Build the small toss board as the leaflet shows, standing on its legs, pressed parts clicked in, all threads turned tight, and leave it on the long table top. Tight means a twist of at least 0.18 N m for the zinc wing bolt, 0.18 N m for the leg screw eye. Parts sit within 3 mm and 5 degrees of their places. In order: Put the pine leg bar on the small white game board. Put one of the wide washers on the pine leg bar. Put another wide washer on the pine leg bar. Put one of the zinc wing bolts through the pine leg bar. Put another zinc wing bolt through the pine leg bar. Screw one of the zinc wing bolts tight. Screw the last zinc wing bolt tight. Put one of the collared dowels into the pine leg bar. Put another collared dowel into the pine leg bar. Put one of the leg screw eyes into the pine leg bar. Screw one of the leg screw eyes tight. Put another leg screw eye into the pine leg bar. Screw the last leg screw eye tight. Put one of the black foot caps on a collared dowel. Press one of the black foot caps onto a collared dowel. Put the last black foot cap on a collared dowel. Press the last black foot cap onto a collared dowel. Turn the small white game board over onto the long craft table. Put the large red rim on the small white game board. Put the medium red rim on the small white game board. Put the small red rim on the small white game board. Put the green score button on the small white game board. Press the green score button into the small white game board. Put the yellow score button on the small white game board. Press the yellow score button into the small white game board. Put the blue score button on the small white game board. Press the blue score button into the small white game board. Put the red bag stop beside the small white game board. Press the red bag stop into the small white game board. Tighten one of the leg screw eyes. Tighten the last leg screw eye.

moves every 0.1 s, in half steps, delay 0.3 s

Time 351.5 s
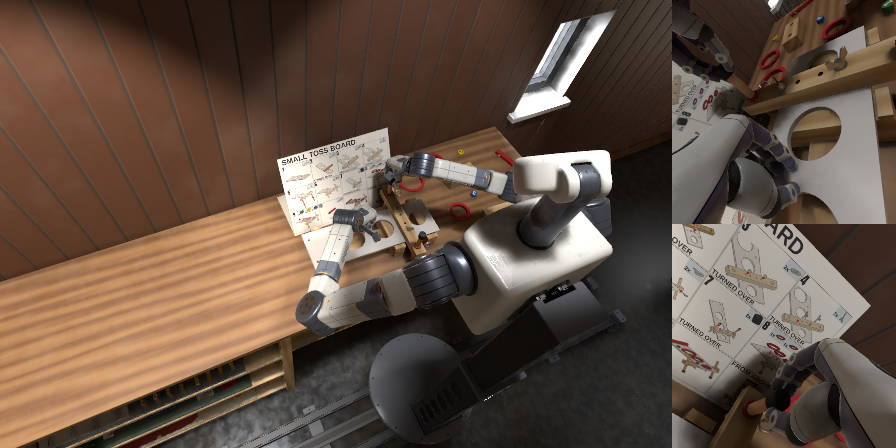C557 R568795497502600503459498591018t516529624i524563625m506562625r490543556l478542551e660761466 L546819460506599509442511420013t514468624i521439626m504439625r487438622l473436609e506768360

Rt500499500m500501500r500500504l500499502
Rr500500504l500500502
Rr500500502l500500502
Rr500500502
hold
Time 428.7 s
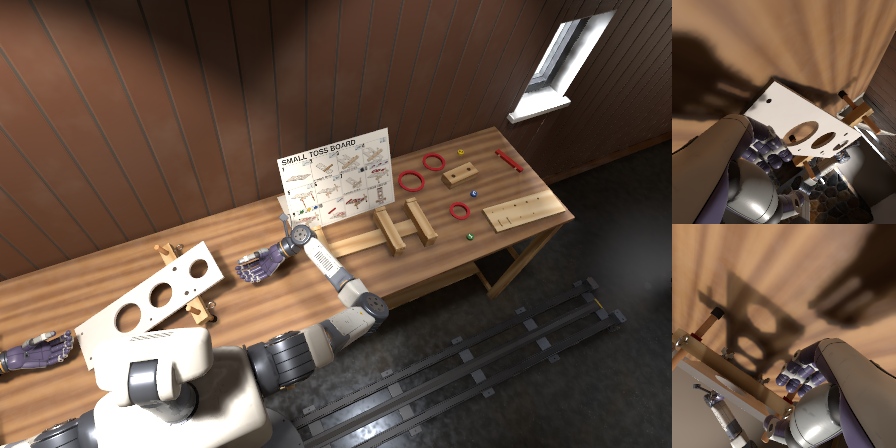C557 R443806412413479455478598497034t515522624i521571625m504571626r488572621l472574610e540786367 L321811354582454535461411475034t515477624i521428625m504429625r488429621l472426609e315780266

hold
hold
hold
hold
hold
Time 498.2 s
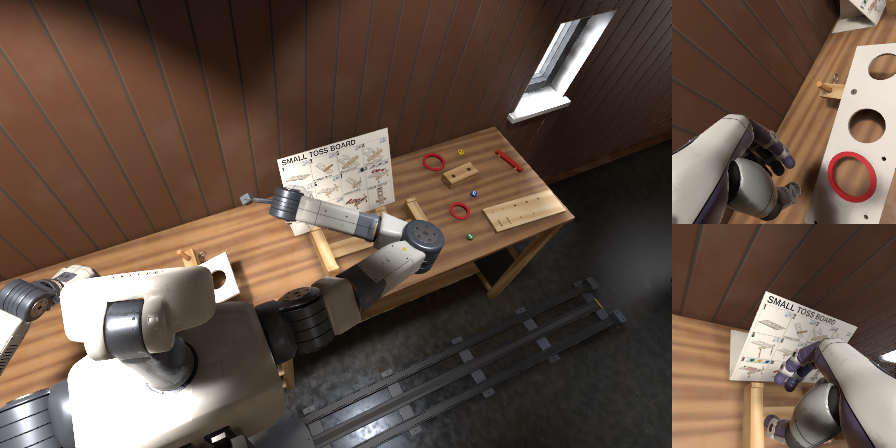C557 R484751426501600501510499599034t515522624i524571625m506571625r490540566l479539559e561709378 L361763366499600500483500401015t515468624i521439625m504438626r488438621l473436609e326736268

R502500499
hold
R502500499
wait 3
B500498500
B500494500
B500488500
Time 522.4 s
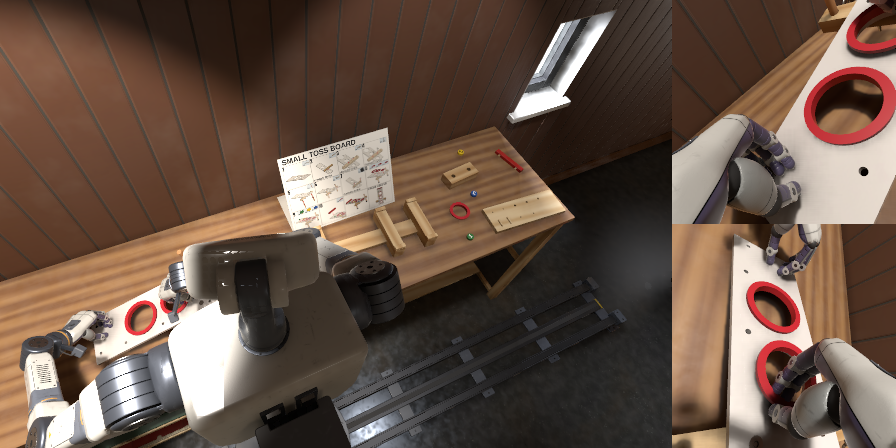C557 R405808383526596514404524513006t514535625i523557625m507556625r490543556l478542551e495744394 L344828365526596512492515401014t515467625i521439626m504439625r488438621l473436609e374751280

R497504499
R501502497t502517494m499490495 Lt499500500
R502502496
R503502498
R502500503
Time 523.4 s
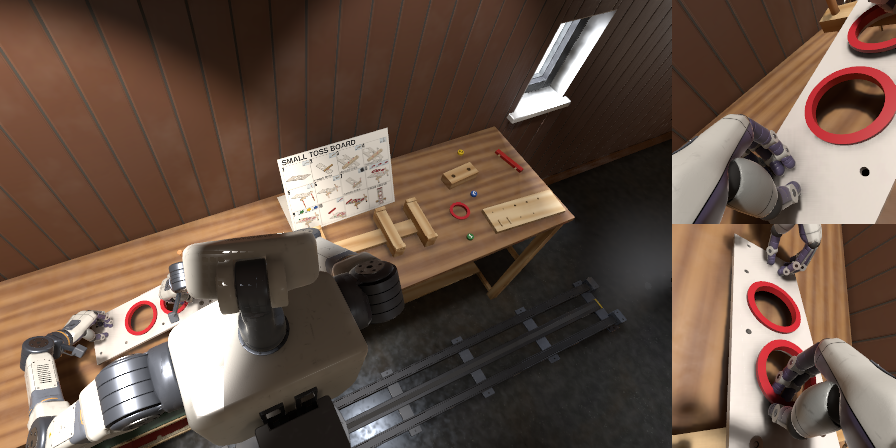C557 R405808383526596514404524513006t515535624i523557625m506556625r490543556l478542551e496744394 L344828365526596513492515402014t516468624i521439625m504439625r488438621l473436609e374751280

Rt500496500i499504500m500504500 Li499500500
Rt500490500i500510500m500512499r500499502l500499501
Rt500476499i500522500m499524499r500497503l500499504 Lm501500500
Rt501464498i501526500m499527499r500498506l500499503 Lt498502500
Rt501466497r500499504l501499506
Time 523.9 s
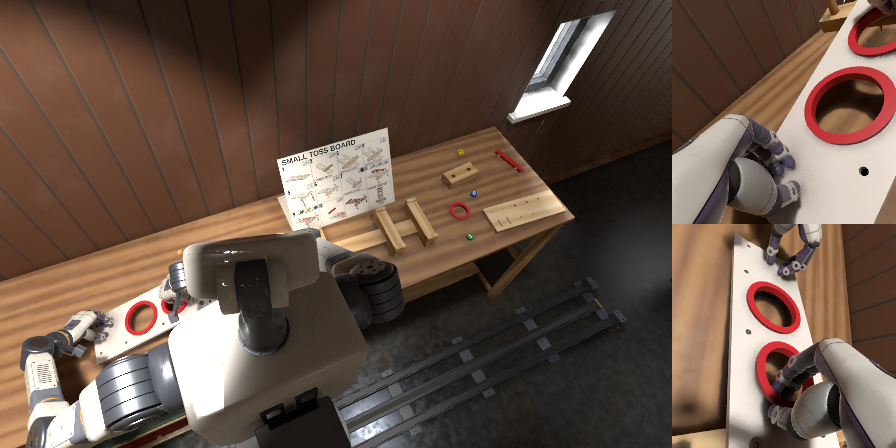C557 R405808383526596514404524513010t514534624i523560625m507559626r490543556l478542551e495744393 L344828365526596512492515401013t515467625i521438625m503439625r488438621l473436609e374751280

Rt501476496
Rt500499500r500500502 Lt498502500i501500500
Rt500510502r500500502l500500502 Lt498502500
Rt500512502r500500502
Rt500508501r500500502
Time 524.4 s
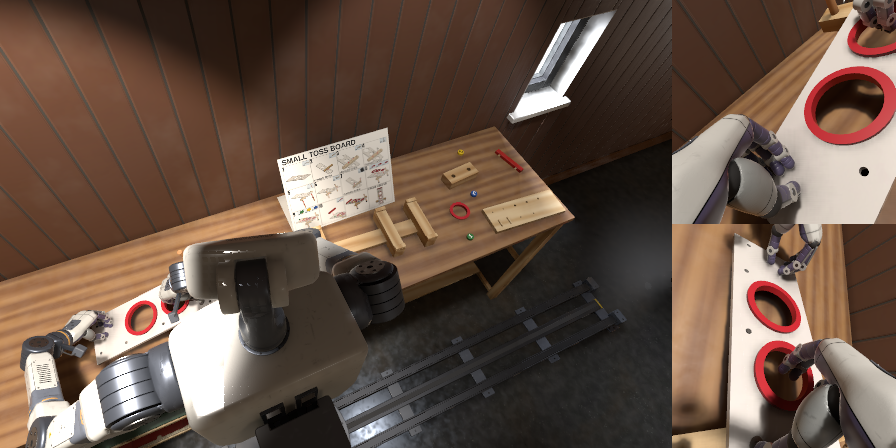C557 R405809383526596514404524513079t516494622i524588625m506588625r490540562l479540557e495744393 L344828365526596512492515401013t515467624i520439625m504439625r488438621l473436609e374751280

R498500501r500500502
R497496499r500500502
R496490501
R493486500
R492484498
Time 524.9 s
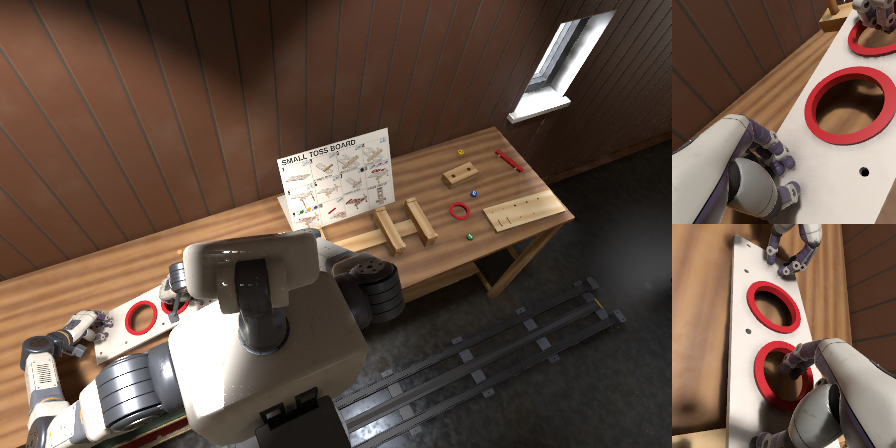C557 R405809383526596514404524513068t515505624i524588625m506589625r490540565l479540559e495744393 L344828365526596513492515401014t515467624i521439625m504439625r488438621l473436609e374751280

R489486498 Li500499501
R486494500 Lt498502501
R482502502
R479506504499500498500
R477508505 Li499498500
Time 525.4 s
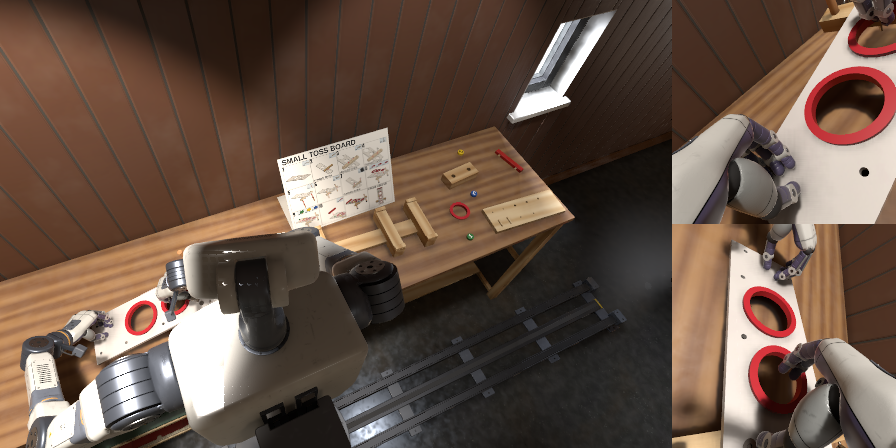C557 R404805382526596514404524513068t515505624i524588625m506589625r490540566l479540559e494743394 L344828365526596513492515401014t515468624i521439625m504439625r488438621l473436609e374751280

R477508505499500498500
R477508505
R477508505 Lt499503500
R479508504501502497500
R481506503 Li501499500
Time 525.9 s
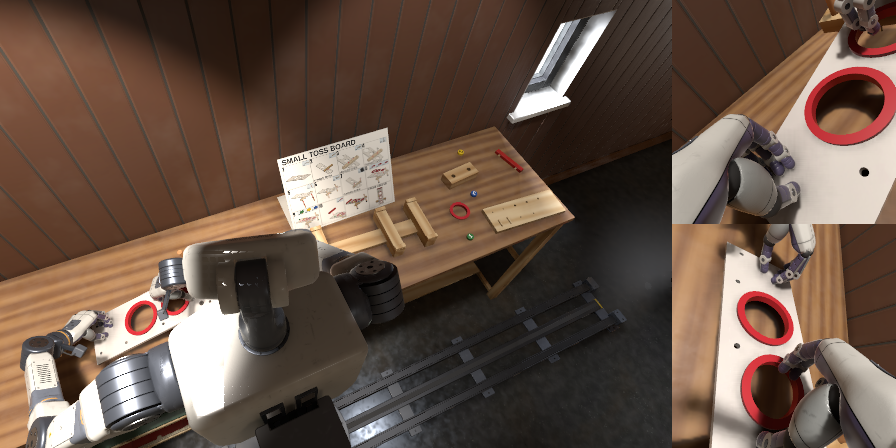C557 R399806383527595513404525512068t515505624i524588625m506589625r490540566l479540559e489742391 L344828365526596513492515401014t515467625i521439625m504439625r488438621l473436609e374751280

R487504502
R494504502
R498502501
hold
Li500500501
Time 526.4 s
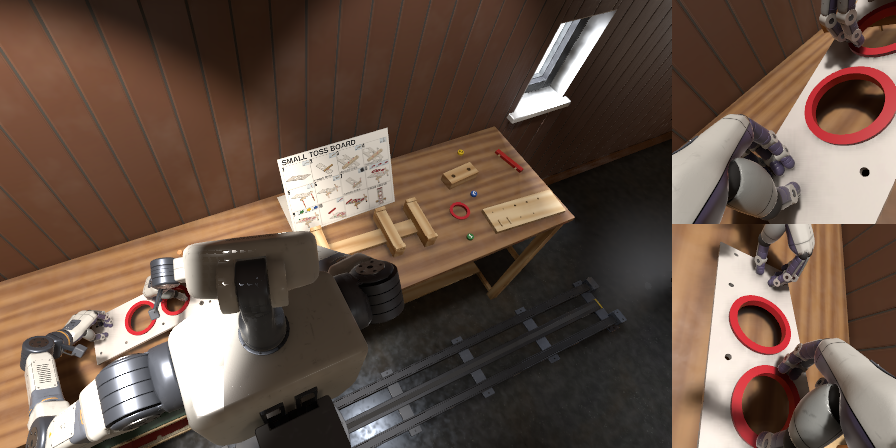C557 R394808384529595513405527513068t515505624i524588625m506589625r490540566l479540559e484740388 L344828365526596513492515401014t515468624i521438625m504439625r488438621l473436609e374751280

hold
R503506501
R506512501
R504516502
R501516502 Lt499501500
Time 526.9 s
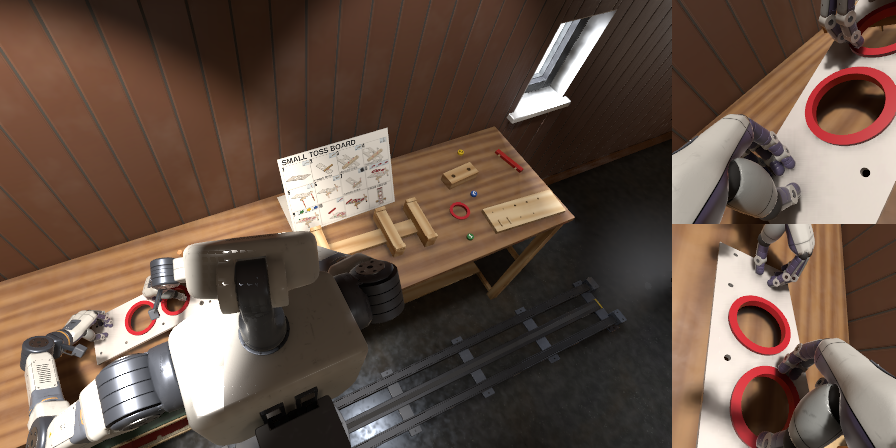C557 R394808384528595513405527513068t515505624i524588625m506589625r490540566l479540559e484740388 L344828365526596513492515402015t514469624i521439626m504439625r488438621l473436609e374751280

R501516502 Lt499500500i500498500
R501522502
R502526503m501501501 Lt500500501
R504530502i501503500
R507530503i501505500 Lt501500501
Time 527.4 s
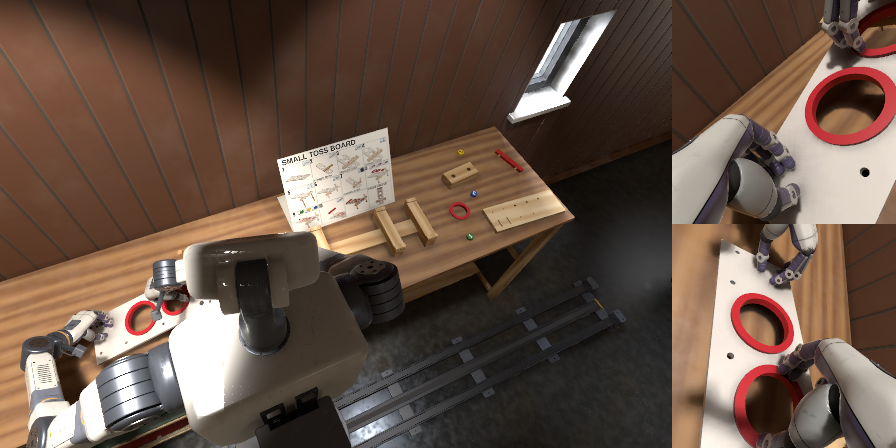C557 R394810384527595513404526513067t515504624i523586625m506588625r490540566l479540559e484741387 L344828365526596513492516402015t514469624i521439626m504439625r488438621l473436609e374751280

Rt501505501m501503501
Ri502508500m501504501 Lt502501500i500501500
Rt502506501i502509500 Lt503501500
Rt502507501i502510501m501505502
Ri502510501 Lt503501500
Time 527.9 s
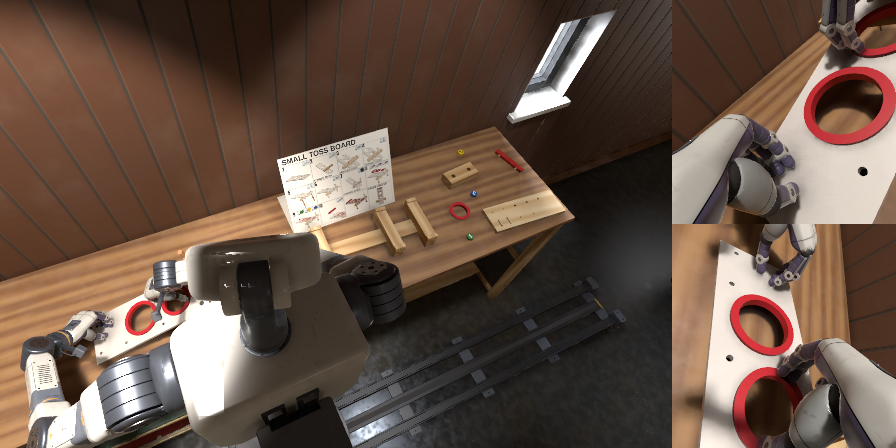C557 R394811384526595514404525513067t514502624i523584625m506586625r490540566l479540559e484741386 L344828364526596513492515402014t513467625i521438626m504439625r488438621l473436609e374751280

Rt502508501i502511501m502505502
R507526503t503507501i502511500m502506501
R505520504t503507501i503512499
R502510503t502506500i501504499m500499499e498496504
R499494503501502497500t501511500i500495499m499494499r500500497l500500498e496492508
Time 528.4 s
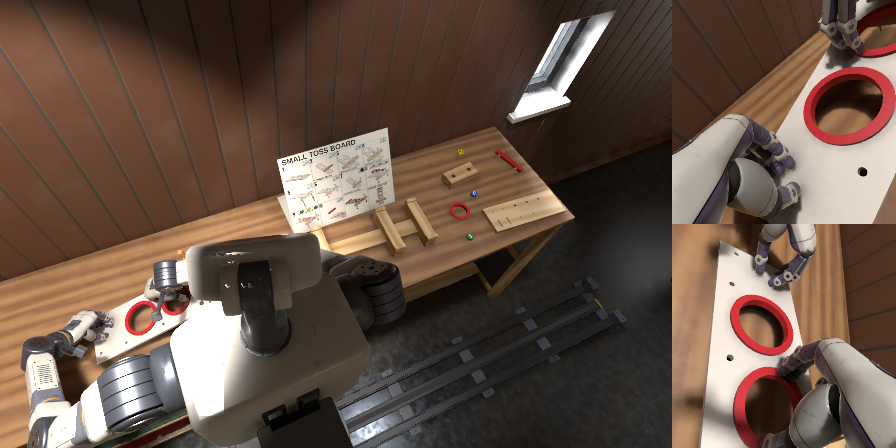C557 R394810384526596514404524513067t514504625i523585626m506587626r490540566l479540559e484741387 L344828365525596513492515402014t515468624i521439626m504439625r488438621l473436609e374751281

R508478504t501517499i498487500m499491499
R522464512501502502500r500500497l501500497
R550460522499504503500t500513498i499489499m500489499r500500497 L504506499t499500500
R581462532498504504500t499500500i500496500m500497501r500500503l500499502 L502506499
R602464543498506504500t499500501i501495500m500497501 L502504499t498500500
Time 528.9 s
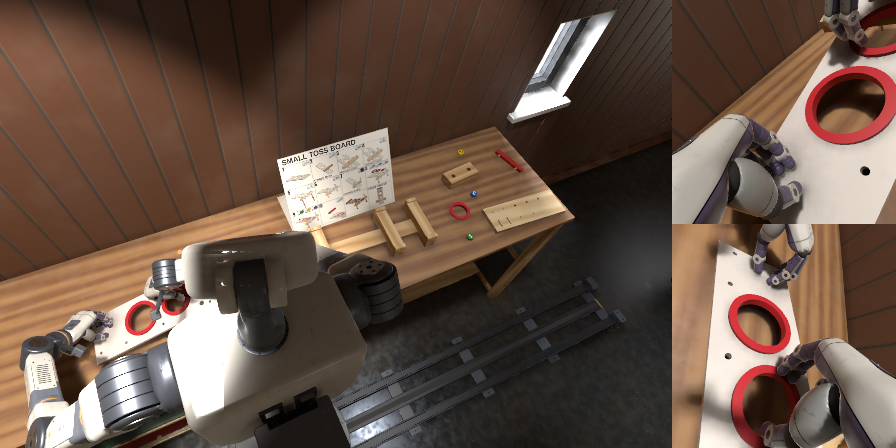C557 R395807384527595514404525514049t516518625i523583626m506582625r490540564l478540558e485741389 L344828365526596513492515402014t517468624i521439625m504439625r488438621l473436609e374751280

R612464546497506507500i501496500m500497501e617496561 L499504498499500503500
R612464546497506507500i500495500m500495500 L499502498
R614462545496506505500t500505499m500497500 L498502497t498500500
R611464544496504505500t500500499m500498500 L498500497t499500500i500500499
R611464544496504505500t500499500
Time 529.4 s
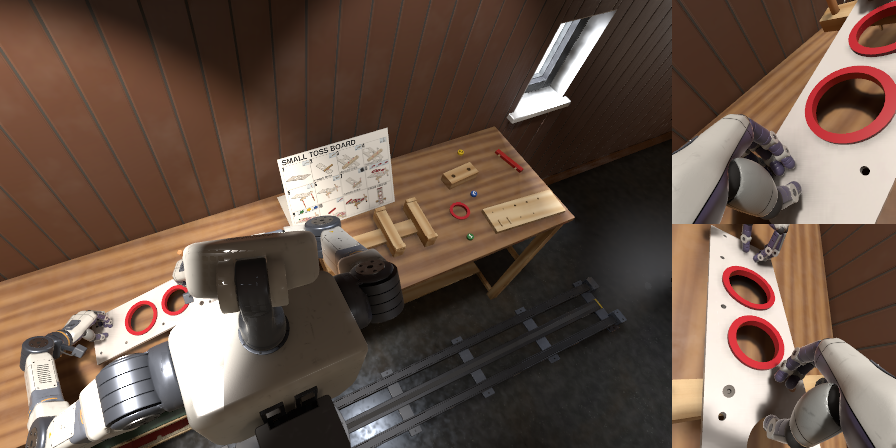C557 R418797394522597512404520518036t515522625i524574625m506574625r490540566l478539559e507741402 L344828365525596513492515401014t516468624i521439625m504439625r488438621l473436609e374751280

R614464545496506505500e626466520 L497498499501500502500
R612464543496506505500e625458511 Li500500501
R614464545497506507500e627452500 L499498498
R611464544497506507500 L499498498
R612464546497506507500
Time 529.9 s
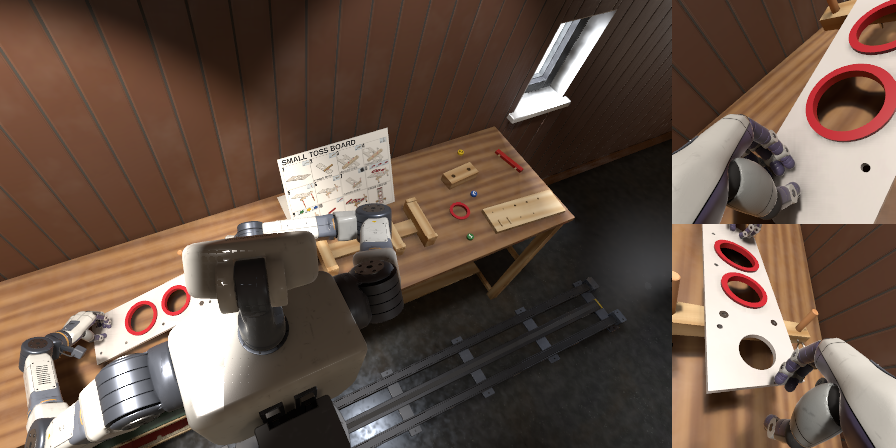C557 R447788405517598508404515523034t515522624i523571625m506571625r490540566l478539559e540736410 L343828364525596513492515402014t515468624i521439625m504439625r488438621l473436609e374751279

R611464544496506505500 L500498500
R611464544496506505500
R611464544497504507500
R611464544499504506500 L499500498
R611464544497506507500
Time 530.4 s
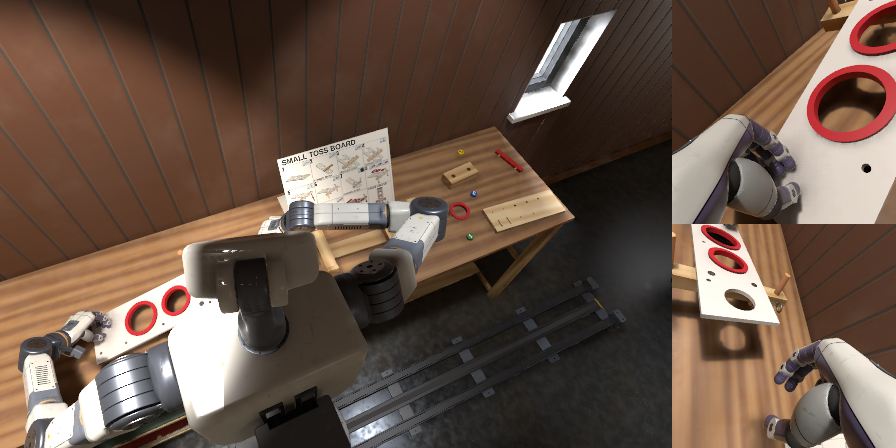C557 R475778416512599505404510527034t515522625i523571625m506571625r490540566l478539559e573722406 L343827364524596513492516402014t515468624i521439626m504439625r488438621l473436609e374751279

R611464544496506505500
R614464545496506505500
R611464544497506507500
R608464544497506507500 L500498500
R595470538497504507500
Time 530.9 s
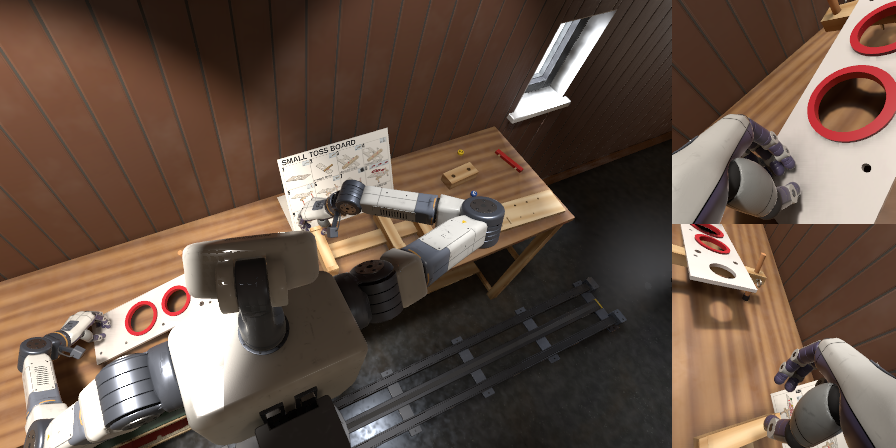C557 R504769427506600503405505531034t515522625i523571625m506571625r490540566l478539559e597702392 L343827364524596513492516402014t515468624i521439626m504439625r488438621l473436609e374751279

R571478527498504504500 L497494499
R540486517 L497486499
R517494508 L497474499
R504498502500500500500 L511458505497500502500
L535438513497502507500
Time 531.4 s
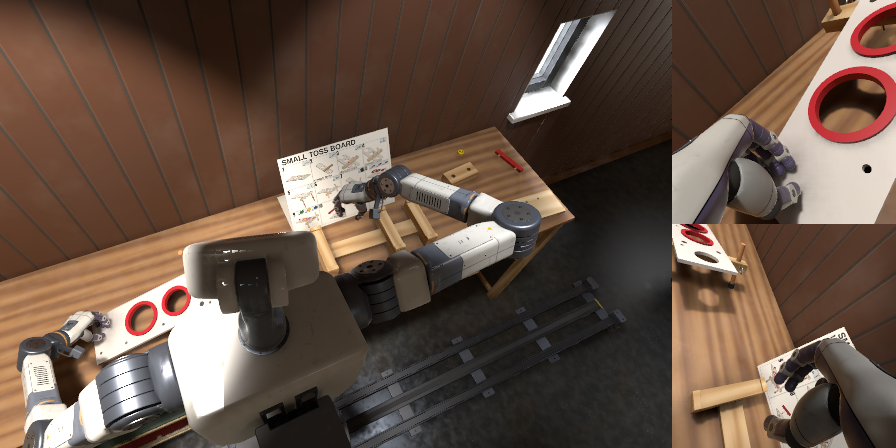C557 R527761435501600501407501536034t515522625i523571625m506571625r490540566l478539559e608687378 L343826364524596513492515402014t515468624i521439626m504439625r488438621l473436609e373750278

L558420519497502509500
L576410524495504511500
R500502500 L582408530495504511500
L585408530495504511500
L583410531497502509500
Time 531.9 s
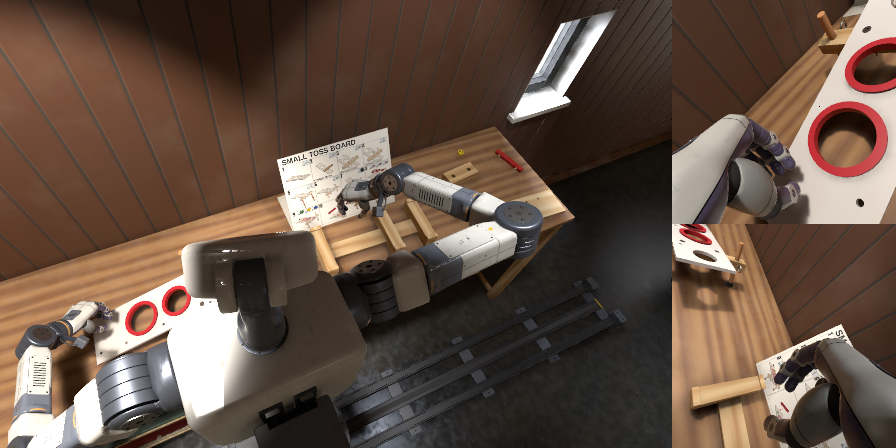C557 R528760436501600501407501536034t515522625i523571625m506571625r490540566l478539559e608686377 L350812366519598510490512401014t515468624i521439626m504439625r488438621l473436609e370744269

L584408529494502509500
L584406529494504509500
L584406529495504511500
L583408531495502511500
L582410530495502511500
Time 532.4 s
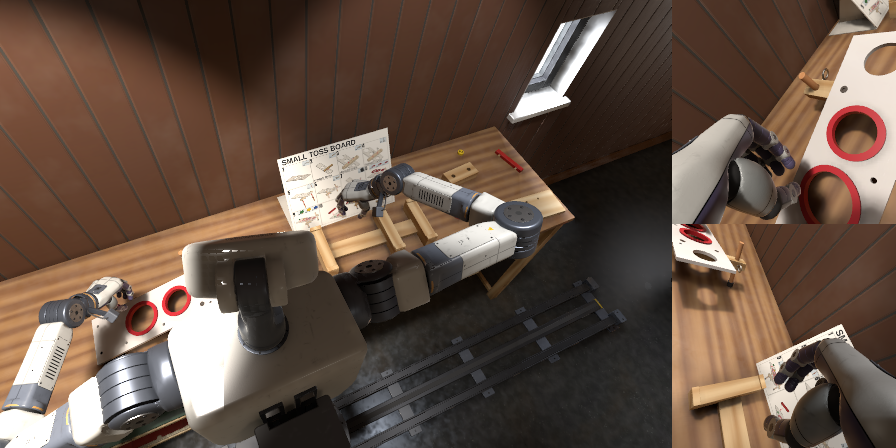C557 R528761436501600501407501536034t515522625i523571625m506571625r490540566l478539559e608686377 L372788373510599505486506401014t515468624i521439626m504439625r488438621l473436609e363734265

L570422526495504511500
L553442518
L531466511497502502500
L512486504498500501500
hold
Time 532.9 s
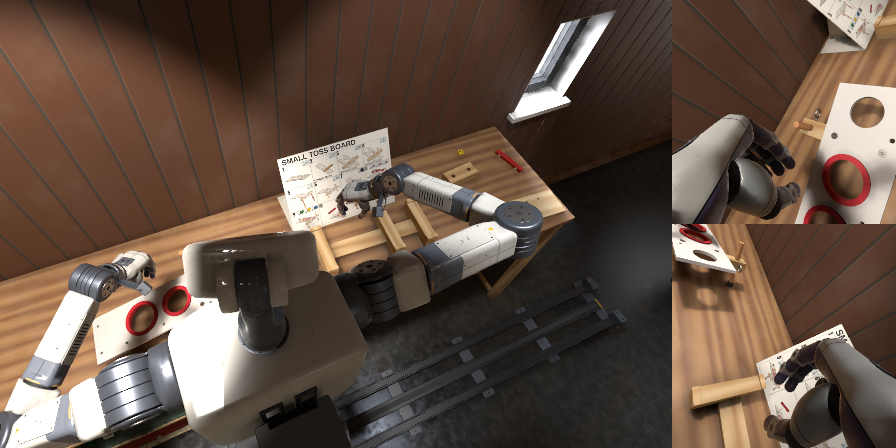C557 R528761436501600501407501536034t515522625i523571625m506571625r490540566l478539559e608686377 L391766380500600501483501402014t515468624i521439626m504439625r488438621l473436609e362737278

L500500500
hold
hold
hold
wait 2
Re501510497 Le500502500
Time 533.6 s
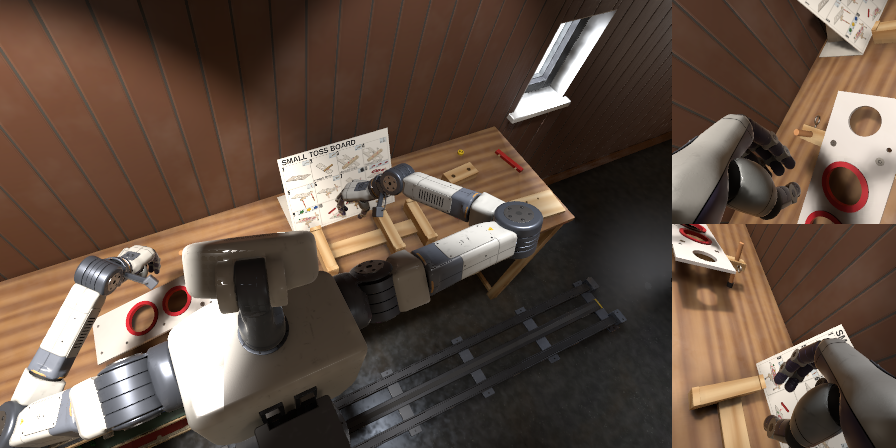C557 R528761436501600501407501536034t515522625i523571625m506571625r490540566l478539559e608686377 L394763381499600500483500402014t515468624i521439626m504439625r488438621l473436609e362739284

hold
hold
hold
Re501510497 Le501500502
hold
hold
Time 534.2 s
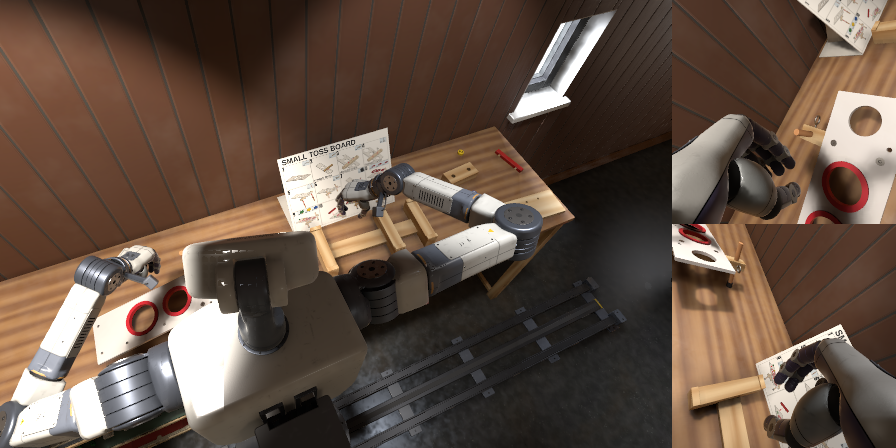C557 R528761436501600501407501536034t515522625i523571625m506571625r490540566l478539559e608687377 L394763381499600500483500402014t515468624i521439626m504439625r488438621l473436609e362739284

hold
Re501510497 Le500500500
hold
hold
Re501510497 Le501500502
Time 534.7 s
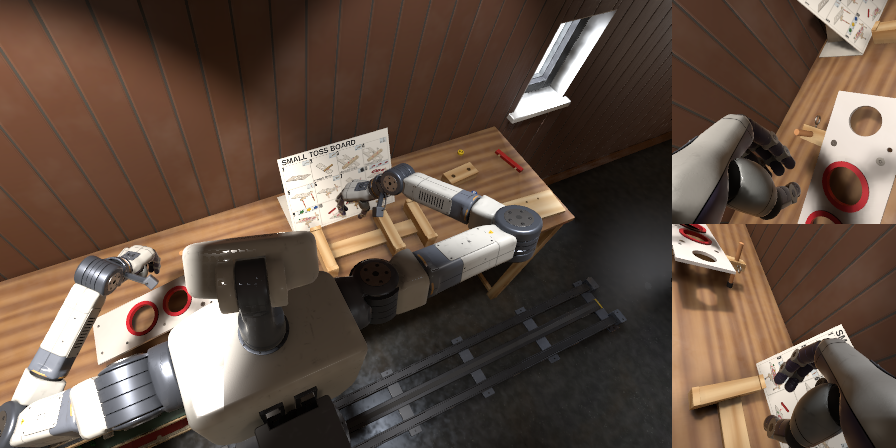C557 R528761436501600501407501536034t515522625i523571625m506571625r490540566l478539559e608688376 L394763381499600500483500402014t515468624i521439626m504439625r488438621l473436609e362739284

hold
hold
Re501512497 Le500500500
hold
Re501512494
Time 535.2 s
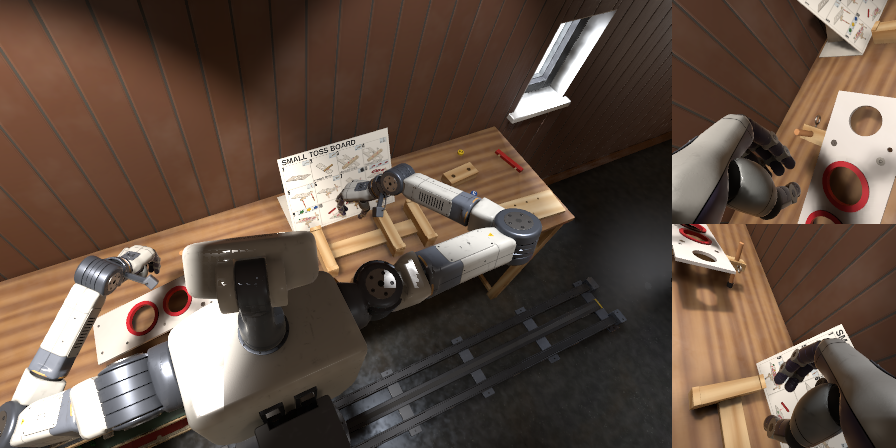C557 R528761436501600501407501536034t515522625i523571625m506571625r490540566l478539559e609691376 L394763381499600500483500402014t515468624i521439626m504439625r488438621l473436609e362739284

Re499514496
hold
Re499512496
hold
hold
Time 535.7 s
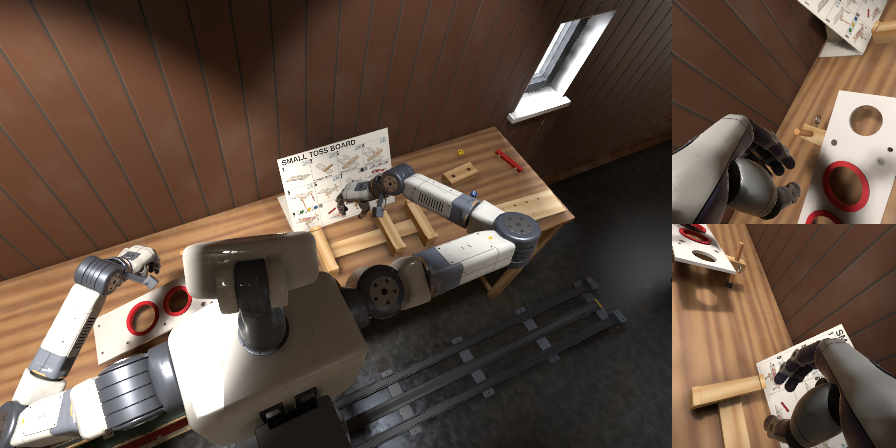C557 R528761436501600501407501536034t515522625i523571625m506571625r490540566l478539559e609693375 L394763381499600500483500402014t515468624i521439626m504439625r488438621l473436609e362739284

hold
hold
hold
hold
hold
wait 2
